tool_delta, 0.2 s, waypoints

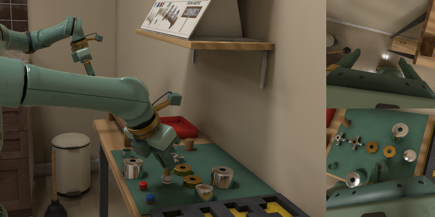R 25 330 768, 40 82 42, 72 0 -69, 7. L -278 266 1475, 33 94 10, 29 0 -96, 110. Base. Camera 385, 1 25 97, 100 -4 0

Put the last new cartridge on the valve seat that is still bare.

R513491489499500501493 L500500500 B500500500
